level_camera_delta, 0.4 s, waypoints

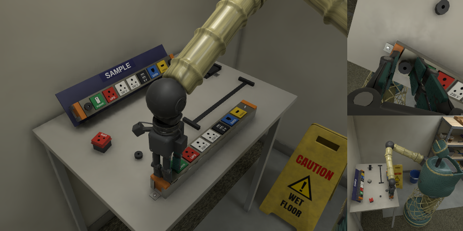R -7 597 482, 1 100 -1, 51 0 86, 33. Base. Camera 1523, 1 65 76, 100 -2 0

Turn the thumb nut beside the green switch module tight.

R500500500499452501485 B500500500
